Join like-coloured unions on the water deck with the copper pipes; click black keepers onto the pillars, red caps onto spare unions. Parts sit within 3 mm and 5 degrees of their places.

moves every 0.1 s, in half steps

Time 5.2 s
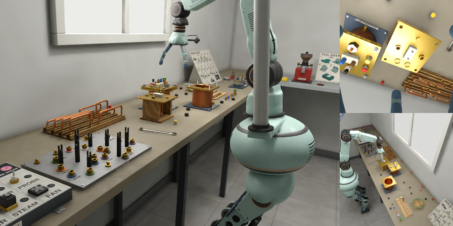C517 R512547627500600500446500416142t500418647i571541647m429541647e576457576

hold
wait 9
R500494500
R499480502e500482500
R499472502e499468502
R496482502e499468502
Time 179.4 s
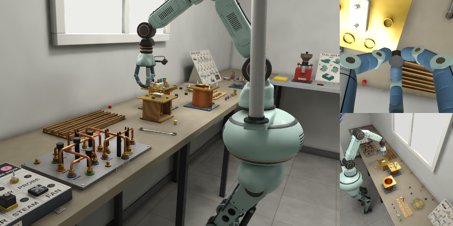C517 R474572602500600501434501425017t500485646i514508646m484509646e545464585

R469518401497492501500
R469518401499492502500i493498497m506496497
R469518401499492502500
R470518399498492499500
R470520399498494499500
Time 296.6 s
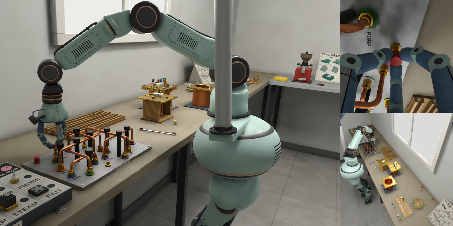C517 R408605488500600500433500574012t500485646i512507646m488507646e478499514

R503506499
R503510499
R500512500
R500514500
R500516500
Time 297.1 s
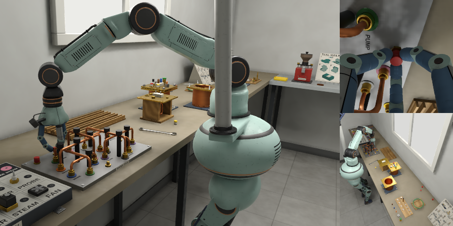C517 R408608488500600500433500574012t500485646i513507646m488507646e478500514

Ri494497497m506498497
Rt500503499i495498498m505498498
Rt500504498i494498497
Ri493497497m506497497
Ri495498498m505498498
Rt500501499i498499499m502499499
Rt500499500i501500500m499501500
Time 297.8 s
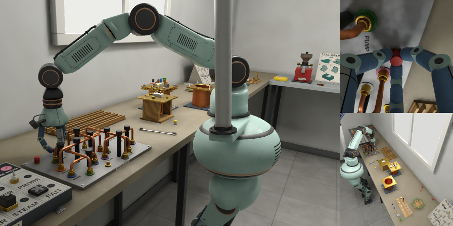C517 R408608488500600500433500574013t500485646i513507646m488507646e477501514

Rt500497500i503502500m497502500
Rt500497500
hold
R500498500i501501500m498501500
R500490500501500503500i501501500m498501500
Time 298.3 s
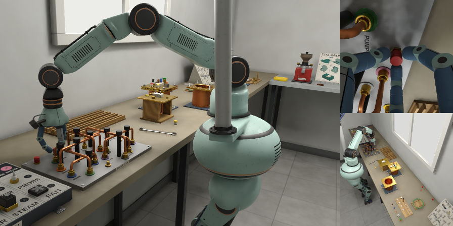C517 R408608488500600500433500574020t500482646i516509646m485509646e477501514

R498480499t500499500
R499476497t500499501
R499480497
R498488499
hold
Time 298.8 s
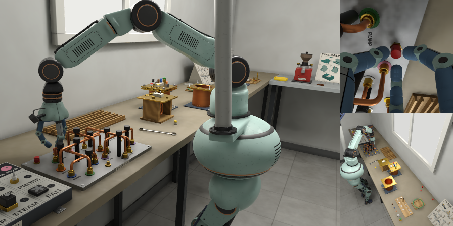C517 R408603488499600500433499574022t500481647i516509646m484510646e479498514

R500500500
hold
Rt500505500i496498501m503498501
hold
Rt500506500i496498500m504498500
Rt500505500i494497500m505497500
Rt500505500i495497500m505497500
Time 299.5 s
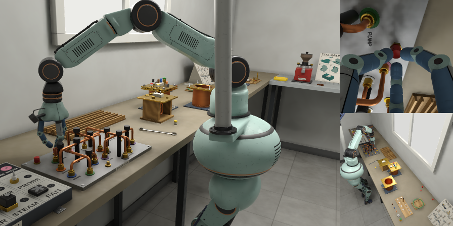C517 R408604488499600500433499574012t500487647i512507647m487507647e479498514

Rt500505500i495497500m505497500
Rt500506499i494497499m505497499
Rt500505499i494497499m505497499
Rt500501499i498499499m502499499
R500506500t500504498i495496497m505497497
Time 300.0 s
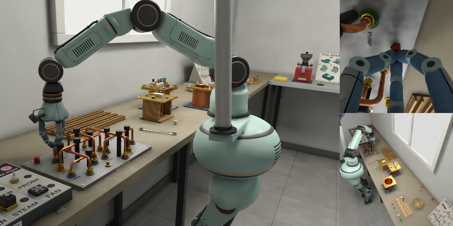C517 R408604488499600500433499574000t500493647i507504648m492505647e479498514

R500512500i494496496
R500518500
R502524501m505497498
R502534501t500507497i492496496m507496496
R502540501t500508496i491495496m509496496
